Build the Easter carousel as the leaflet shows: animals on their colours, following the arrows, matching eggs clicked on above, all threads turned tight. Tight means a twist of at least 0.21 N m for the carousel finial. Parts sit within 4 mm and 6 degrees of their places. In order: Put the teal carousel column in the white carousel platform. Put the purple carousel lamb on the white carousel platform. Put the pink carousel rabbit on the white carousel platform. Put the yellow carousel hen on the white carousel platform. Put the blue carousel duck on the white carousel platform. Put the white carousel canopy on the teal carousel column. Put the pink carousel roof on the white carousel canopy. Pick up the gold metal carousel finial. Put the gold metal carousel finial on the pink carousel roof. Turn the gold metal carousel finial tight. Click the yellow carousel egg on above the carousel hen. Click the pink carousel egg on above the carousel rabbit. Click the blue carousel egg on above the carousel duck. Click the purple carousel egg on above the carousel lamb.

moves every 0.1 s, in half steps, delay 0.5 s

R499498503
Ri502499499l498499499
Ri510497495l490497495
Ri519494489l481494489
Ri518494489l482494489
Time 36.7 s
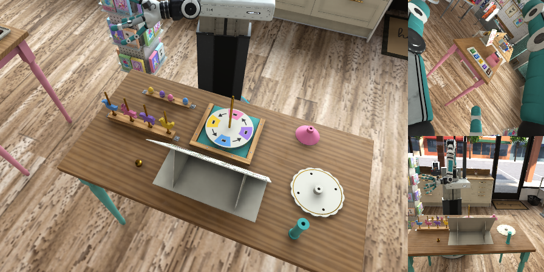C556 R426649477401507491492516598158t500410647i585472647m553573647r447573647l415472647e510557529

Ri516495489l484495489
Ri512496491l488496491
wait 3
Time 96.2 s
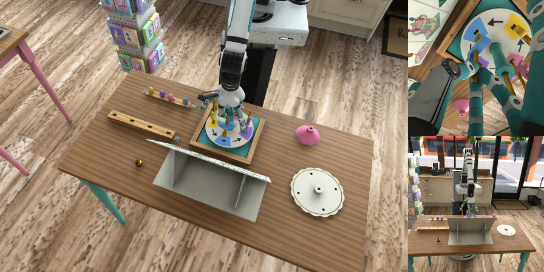C556 R522709416499600499560501580003t500492646i589471645m505507646r493509646l411471645e543576488

R499510498
R498516501
R499520503
R499514503
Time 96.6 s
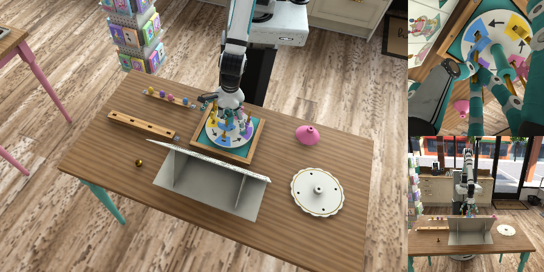C556 R521711416499600499560501580003t500492646i589471645m505507646r493509646l411471645e542577487

Rr507491494
hold
hold
hold
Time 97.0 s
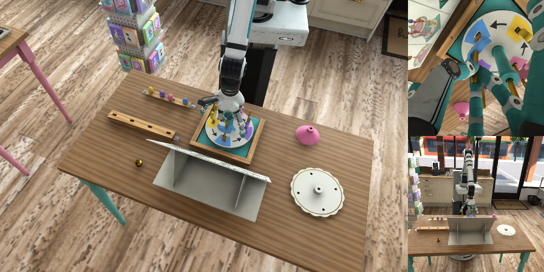C556 R521714415499600500559501580003t500492646i589471645m505507646r493509646l411471645e542579484

hold
R496500501
hold
hold
hold
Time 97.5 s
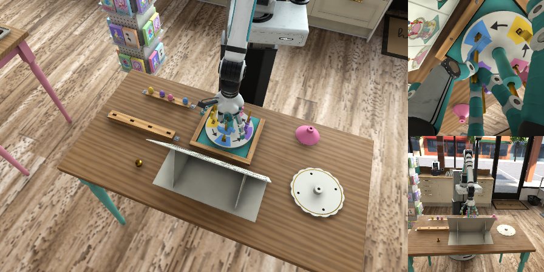C556 R521716415499600500559501580003t500492646i589471645m505507646r493509646l411471645e541579483

R497508505497500499500
R495518510495500497500
R493522511494500496500
R495520510494500496500t500507496m494495496r505493495
Rt500502499m498498499r502498499
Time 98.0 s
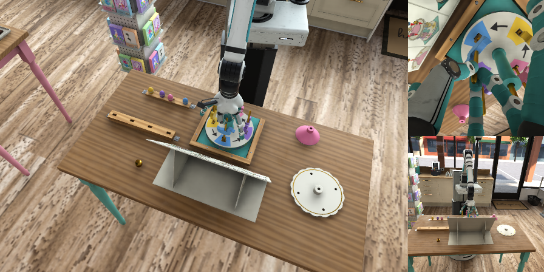C556 R521716415499600500559501580003t500492646i589471645m505507646r493509646l411471645e541580483

Rt500499500m500501500r500501500
R499498503
Rm500501499r500501499
Rt500499499m501501499r499501499
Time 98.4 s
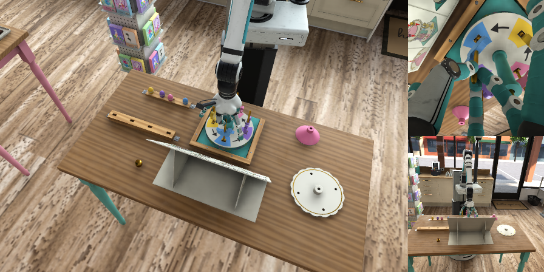C556 R520720416501600497559502580003t500492646i589471645m505507646r493509646l411471645e540580482

R499496503t500497500m502502500r498502500
R501476502t500492500i508497496m505506500r496505500l492497496
R502454499t500497500i513496493m502502500r499502500l487496492
R508436491499500503500t500496500i513496492m503504500r498503500l482494488
R520430477496498508500t500495500i513496491m504505500r497504500l486495490
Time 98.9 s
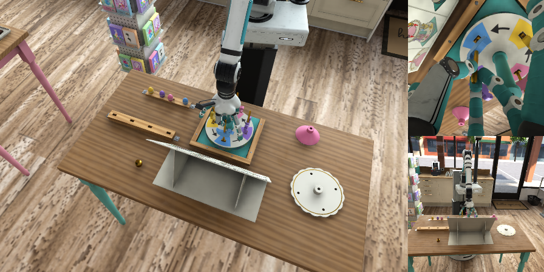C556 R520721417502600496559503580007t500490647i589471645m506508646r492511647l411471645e539580482

R542446450491498518500t500491500i511496491m505508500r495507500l490497492
R562470428484498528500t500489500i509497493m506509501r494509500l494498495
R568492427480498534500t500490500m506509501r494508500l496499496
R564504439479498532500
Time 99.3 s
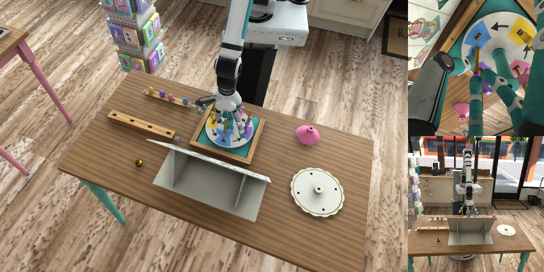C556 R520715416501600495560503580016t500485646i598468640m509512646r489514646l402468641e540578485

R557512451477498527500r499502500
R556514454477496525500l499499499
R563520454476496523500
R573524448475494521500
